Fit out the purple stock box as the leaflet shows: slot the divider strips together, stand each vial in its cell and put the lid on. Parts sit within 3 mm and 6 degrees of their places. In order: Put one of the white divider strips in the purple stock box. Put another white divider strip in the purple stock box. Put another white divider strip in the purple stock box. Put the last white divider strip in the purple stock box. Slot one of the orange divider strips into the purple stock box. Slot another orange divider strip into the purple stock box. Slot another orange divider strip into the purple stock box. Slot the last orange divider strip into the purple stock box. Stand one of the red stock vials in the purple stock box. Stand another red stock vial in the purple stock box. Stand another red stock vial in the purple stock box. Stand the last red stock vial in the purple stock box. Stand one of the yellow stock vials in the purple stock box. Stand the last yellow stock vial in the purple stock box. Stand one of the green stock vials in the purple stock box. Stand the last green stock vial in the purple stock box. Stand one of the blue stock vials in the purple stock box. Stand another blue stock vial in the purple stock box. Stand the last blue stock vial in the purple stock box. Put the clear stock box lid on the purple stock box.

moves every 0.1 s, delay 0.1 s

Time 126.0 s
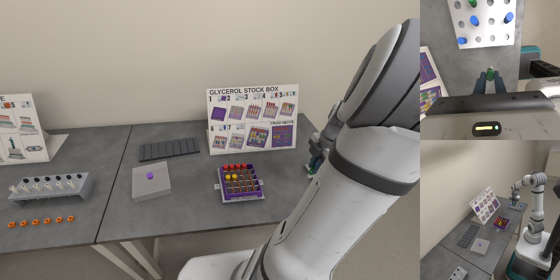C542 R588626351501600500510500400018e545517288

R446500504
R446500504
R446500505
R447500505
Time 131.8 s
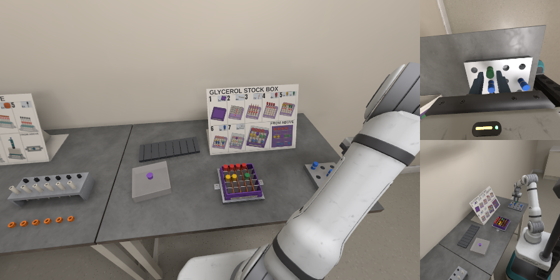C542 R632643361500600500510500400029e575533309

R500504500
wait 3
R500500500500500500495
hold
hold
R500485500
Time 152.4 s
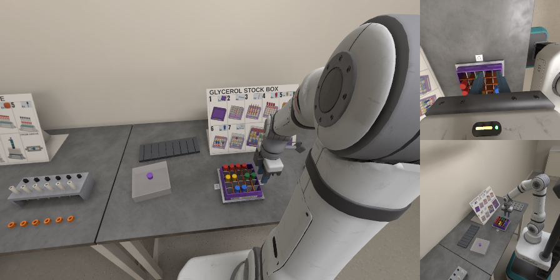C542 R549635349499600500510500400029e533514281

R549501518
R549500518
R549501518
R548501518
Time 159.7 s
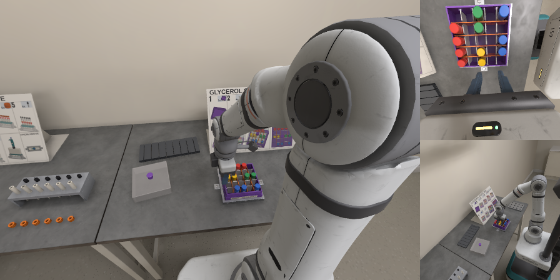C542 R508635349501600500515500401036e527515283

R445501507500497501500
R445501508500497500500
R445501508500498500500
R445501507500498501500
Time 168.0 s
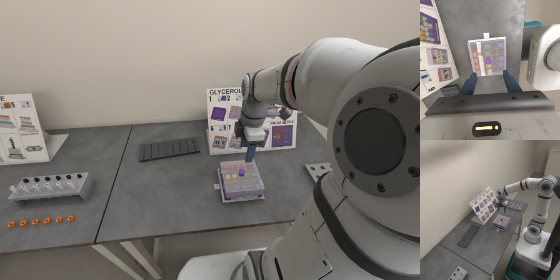C542 R528608353500600500509500400060e531514269

hold
hold
hold
hold
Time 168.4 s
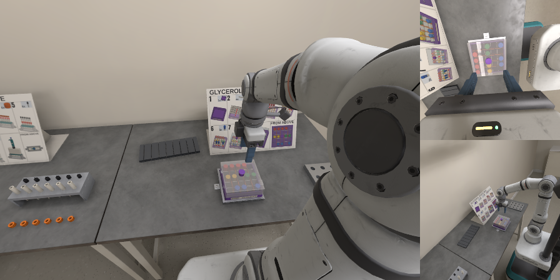C542 R528608353500600500509500400060e531514269

done
